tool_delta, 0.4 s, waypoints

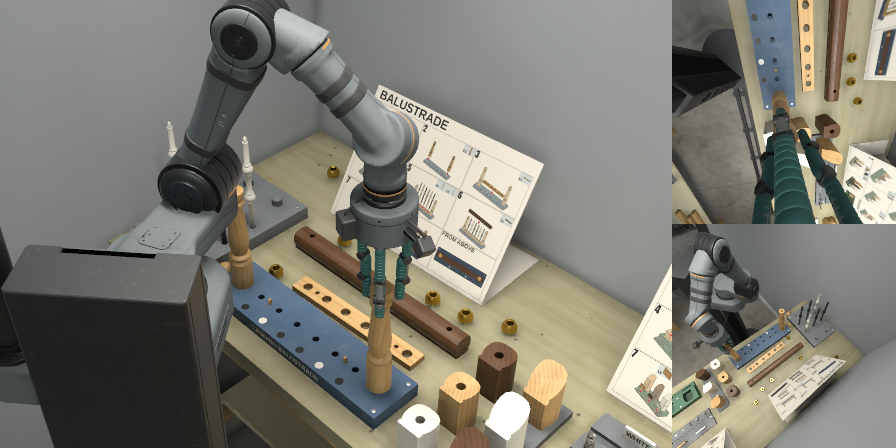R 62 977 1037, 0 100 0, 16 0 99, 45. Base. Camera 2083, -1 63 78, 100 1 0

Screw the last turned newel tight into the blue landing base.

R501500499500500406501 B500500500
